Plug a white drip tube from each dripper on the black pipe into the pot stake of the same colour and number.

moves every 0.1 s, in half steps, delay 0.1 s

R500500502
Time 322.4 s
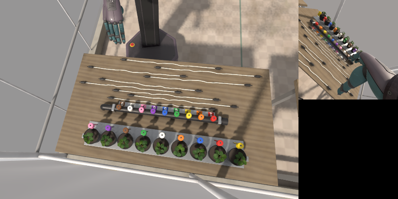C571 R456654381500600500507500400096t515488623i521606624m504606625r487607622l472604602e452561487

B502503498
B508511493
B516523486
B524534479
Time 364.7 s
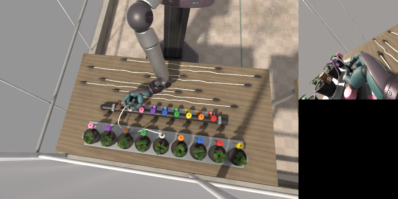C571 R456712307460521411408487538000t522539603i518561609m507545562r490543556l478542550e479629374

R500500498t500495501i499504499
Rt498491502i500504499m500499505r500500503l500498503
Rt497492503m500499506r500498506l500499503
Rt497495502i500499500m500500506r500499504l501498506
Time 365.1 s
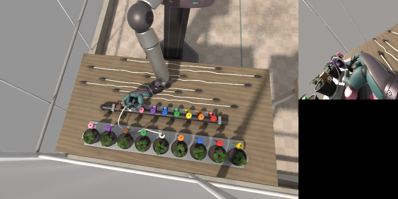C571 R456712306460521411408487538009t520531605i518566607m507544566r490543559l478540553e479630374

R501498506t498498501m500500506r500498505l501499503
R509492521t498499501m500500505r500499504
R518484540502498500500t497499501m500499504r500498503l500500502
R533466558509486505500m500500502r500500502
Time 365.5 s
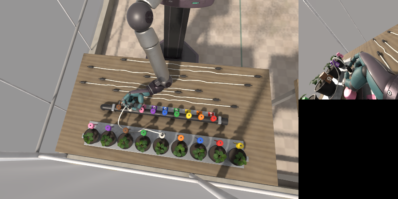C571 R457710310461522411408487537010t517529607i518564608m507544573r490540564l478539557e478628374

R546452566517472507500t499500500r500500502
R573456552526458512500m500500501l500500502
R598474532532450513500
R621494510532448513500
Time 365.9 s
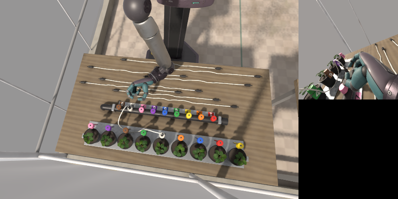C571 R469704318478532408404478515009t517529606i518564608m507544574r490540566l478539559e479615375

R631504498532450513500l501500501
R633508494530450514500
R634506492530450514500
R632508492530450514500
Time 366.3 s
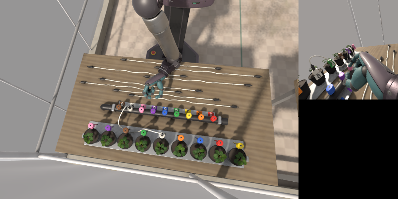C571 R492706317502549413406470481009t517529606i518564608m507544574r490540566l479539560e490609371

R634508492530452514500
R634508492530452512500
R634508492530452512500
R634506490532450511500
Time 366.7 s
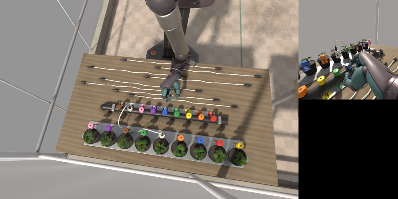C571 R517708316521564426419470450009t517529606i518564608m507544574r490540566l479539560e501602369

R634508490532450513500
R634506490532450513500
R636508491530450514500
R636506491532450513500
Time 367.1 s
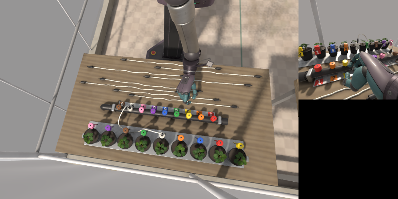C571 R541711315534579449440476423009t517529606i518564608m507544574r490540566l479539560e512595369

R636508491532450513500
R636506489532450513500
R634508490530450512500
R622512492528456510500
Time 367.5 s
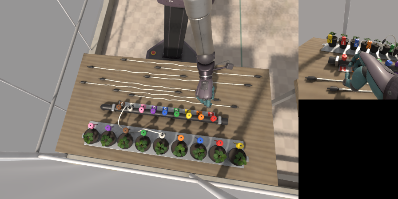C571 R565713314539589476467489406009t517529606i518564608m507544574r490540566l479539560e524590371

R602520493524462509500
R572526495517474507500
R546528497511484504500
R522520501
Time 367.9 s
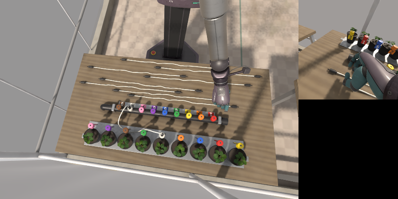C571 R580718314537593495486500401009t517529606i518564608m507544574r490540566l479539560e534592371

R508510501
hold
hold
hold
hold
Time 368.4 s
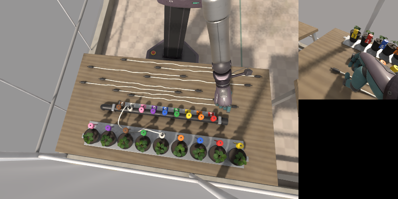C571 R581719313537593495486500401009t517529606i518564608m507544574r490540566l479539560e535593370

hold
hold
hold
R496498503
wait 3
R514510500500498500500
R532522499
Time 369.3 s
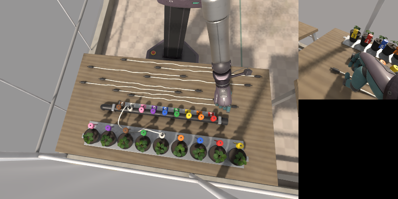C571 R581719313537593495486500401009t517529606i518564608m507544574r490540566l479539560e535593370

R546534497
R550538496
R538538498
R524534498
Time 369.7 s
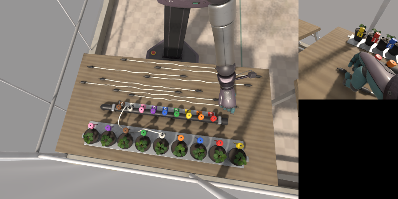C571 R590727313537593496487501401009t517529606i518564608m507544574r490540566l479539560e542600369

R510528500
R502524502
hold
R498506502
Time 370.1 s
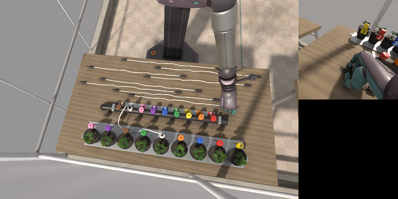C571 R591730312537593495487500401009t517529606i518564608m507544574r490540566l479539560e544604368

hold
Rt500505500i500495500
hold
hold
Ri501495500
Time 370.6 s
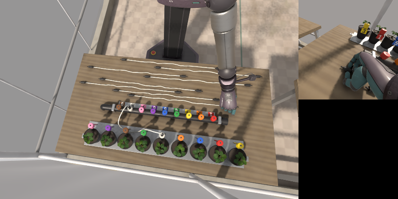C571 R591730312537593495487500401004t518533606i518560608m507544574r490540566l479539560e544604368

hold
Rt501502498i501496498
Rt502515491i503486490m500500497r500500497l500500498
Rt503525483i505478482
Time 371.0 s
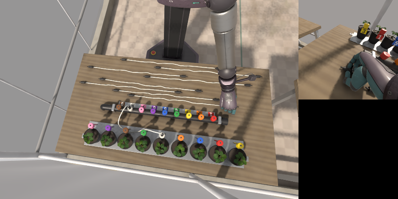C571 R591731312537593495487500401002t518534605i519558607m507544574r490540566l479539560e544604368

Rt504526482i506477482m500500497r500500497l501500497
Rt503523486i505478486m500500497r500500497l501501497
Rt502519489i504481489m500500497r500500497
Rt501515492i503485492m500500497r500500497l500500498
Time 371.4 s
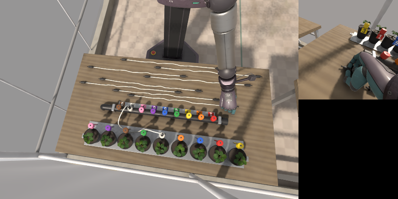C571 R591731312537593495487500401000t518536605i519557607m507544569r490540562l479540556e544604368

Rt502517490i504483489m500500497r500500497l500500498
Rt502520487i504480486m500500497l500500498
R498494502t503524483i505477483m500500497r500501497l500501498
R498484502t504526481i506475480m500500497l500501498
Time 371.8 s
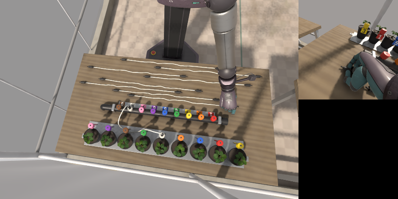C571 R591731312537593495487500401000t518536605i519557607m507544566r490540559l479540553e544604368

R496472499l500501498
R491466495t503523484i505478483m500501497r499501498l500501498
R484468490497498505500t502519488i504481487r499501497l500501498
R482470489494494511500t501515491i503484490m500501498
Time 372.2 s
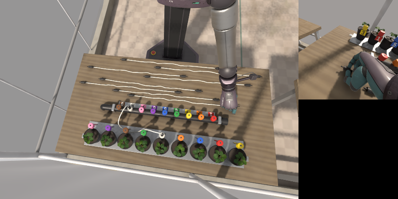C571 R590726312537593495487500401000t518536605i519557607m507544562r490542556l478542551e543600369

R477470483489490522500t501512493i502487492m500501499r500501499l500501499
R468466475485484535500i502487492r500502500
R456460464481480545500
R444452454476476552500
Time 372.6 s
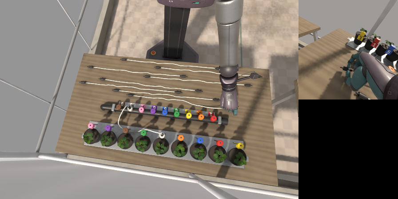C571 R585722308524597491495492400000t517536606i522557607m507546561r490543555l478543550e551595374

R438448451474476555500t503513492m500500501r500500501l500499501
R435446447472474557500t503516490i500484490
R436448449473474559500t503515491i500486491
R436446449473474559500
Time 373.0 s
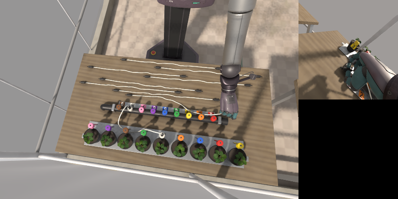C571 R574713299494597477515478403000t517536605i520557607m507546562r490543556l478542550e563592380

R436448449473474559500l501500500
R434448449475474559500t503515492
R436450449475474558500
R436450449474474557500t503518489i503483489
